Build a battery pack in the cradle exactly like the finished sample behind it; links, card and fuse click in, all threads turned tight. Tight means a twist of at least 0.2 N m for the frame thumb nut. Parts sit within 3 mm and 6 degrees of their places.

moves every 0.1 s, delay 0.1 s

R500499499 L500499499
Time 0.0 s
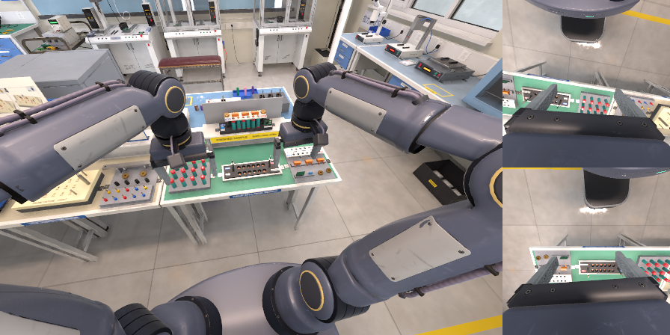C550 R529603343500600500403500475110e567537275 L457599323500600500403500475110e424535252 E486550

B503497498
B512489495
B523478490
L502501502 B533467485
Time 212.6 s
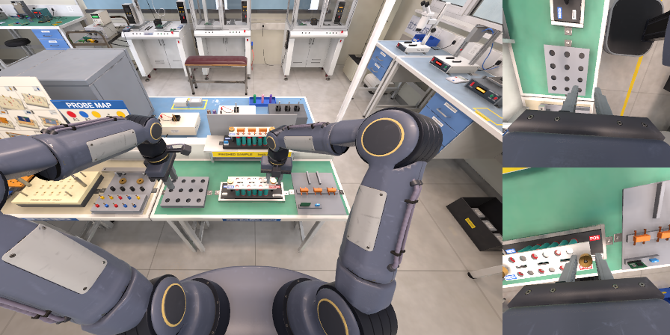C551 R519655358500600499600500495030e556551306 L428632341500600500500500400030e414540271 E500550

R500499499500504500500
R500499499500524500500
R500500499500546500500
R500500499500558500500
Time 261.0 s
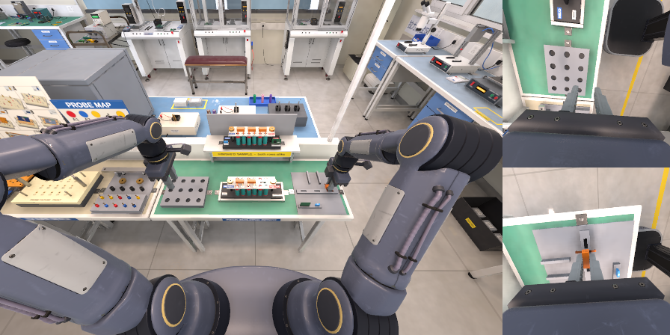C551 R578663359500600500500500400012e573552301 L428632341500600500500500400030e414540271 E500550

R448484499e476490497
R449485499e476491497
R449485499e477492497
R450485499
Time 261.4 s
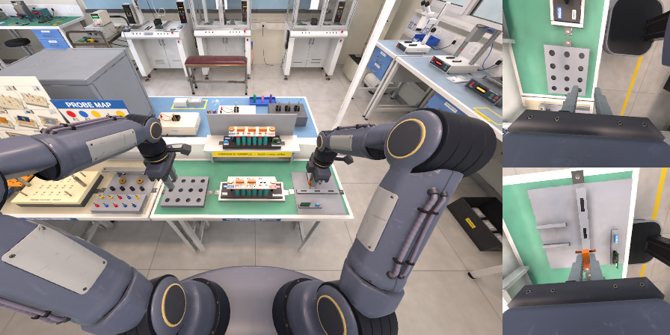C551 R557657359500600500500500400012e564548299 L428632341500600500500500400030e414540271 E500550

R449485499
R449486499
R447488499
R448491499
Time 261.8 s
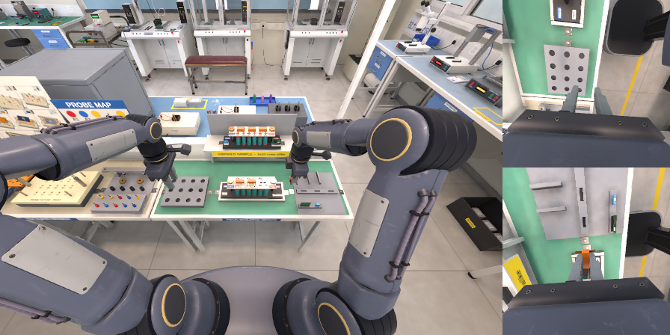C551 R537651358500600500500500400012e556545298 L428632341500600500500500400030e414540271 E500550

R447494499
R448497499
R457500499
R466500499
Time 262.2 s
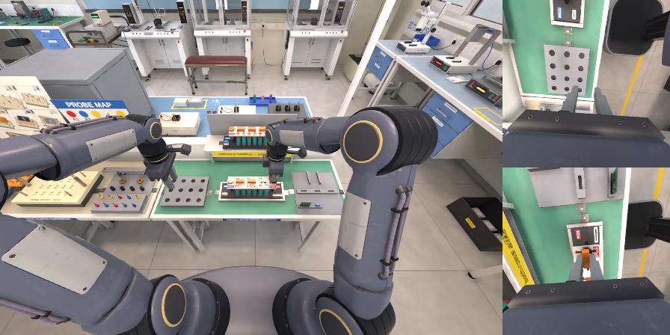C551 R513649358501600500500500400012e543547300 L428632341500600500500500400030e415540271 E500550

R483500499
hold
hold
R501499499
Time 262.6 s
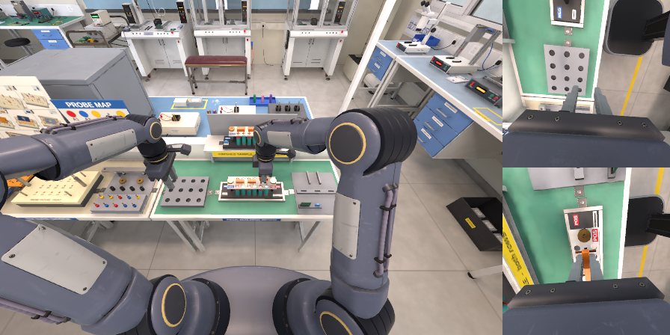C551 R509649358500600500500500400012e541547301 L428632341500600500500500400030e415540271 E500550

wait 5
R502500499
hold
hold
hold
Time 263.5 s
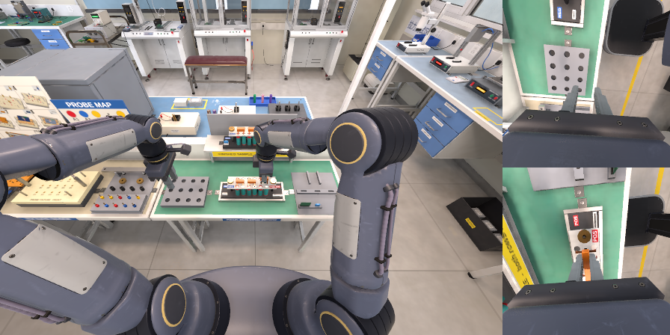C551 R509649358500600500500500400012e541547301 L428632341500600500500500400030e415540271 E500550

R500502499
R500505500
R500509500
R500510499
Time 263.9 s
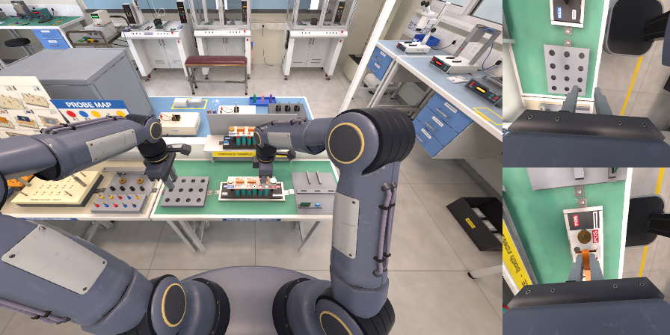C551 R509652358500600500500500400012e541548302 L428632341500600500500500400030e415540271 E500550

R500508498
R500505499
hold
hold
